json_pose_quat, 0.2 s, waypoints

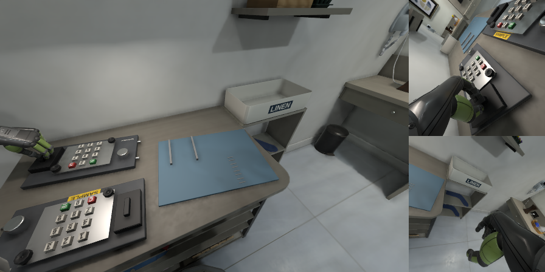R 351 -382 236, -1 0 -100, 100 0 -1, 28, tips 15 17 124, 15 77 125, 6 43 74, -10 40 66, -21 39 60. L 364 674 54, 18 7 -98, -41 91 -1, 8, tips 16 -36 124, 24 -59 125, 8 -59 125, -10 -43 56, -22 -41 51. Base. Head 10 41. Camera 104 17 470, 75 13 -65, 18 -98 0
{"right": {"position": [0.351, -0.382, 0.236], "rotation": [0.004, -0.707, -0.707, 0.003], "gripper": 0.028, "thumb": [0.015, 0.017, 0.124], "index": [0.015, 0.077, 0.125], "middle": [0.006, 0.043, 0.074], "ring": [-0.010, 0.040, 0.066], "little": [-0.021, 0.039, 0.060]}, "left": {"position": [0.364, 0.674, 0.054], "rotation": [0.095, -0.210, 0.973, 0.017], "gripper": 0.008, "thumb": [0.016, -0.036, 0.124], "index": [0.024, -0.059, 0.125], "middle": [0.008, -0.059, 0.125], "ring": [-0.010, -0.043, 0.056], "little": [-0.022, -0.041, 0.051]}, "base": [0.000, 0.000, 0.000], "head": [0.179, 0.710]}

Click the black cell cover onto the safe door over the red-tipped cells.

{"right": {"position": [0.350, -0.383, 0.236], "thumb": [0.015, 0.017, 0.125]}, "left": {"position": [0.364, 0.674, 0.056], "rotation": [0.097, -0.210, 0.973, 0.017], "gripper": 0.000, "thumb": [0.016, -0.046, 0.121], "index": [0.023, -0.055, 0.123], "middle": [0.006, -0.054, 0.123], "ring": [-0.010, -0.042, 0.056], "little": [-0.022, -0.041, 0.052]}}
